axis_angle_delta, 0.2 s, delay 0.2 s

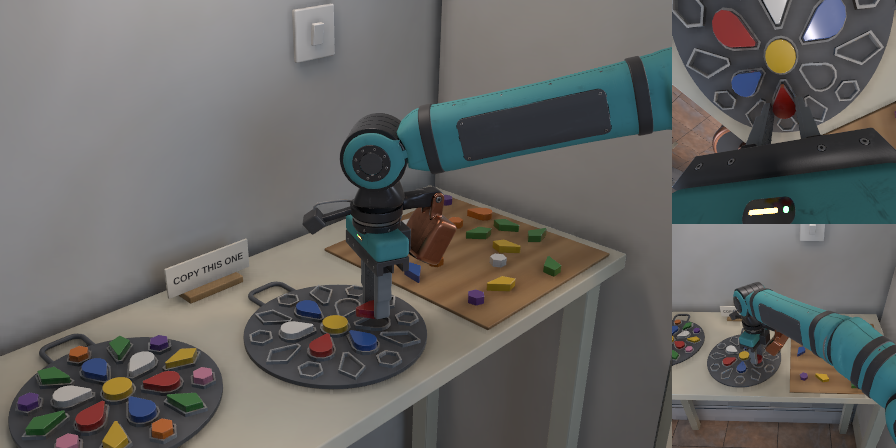R 609 401 44, 0 0 -100, 93 -37 0, 30. Camera -45 1062 597, 67 -61 -42, -68 -74 -2

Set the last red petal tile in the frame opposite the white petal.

position: 0.1 0.0 -1.2; rotation: -0.09 -0.21 0.97 0.1; gripper: 0.0
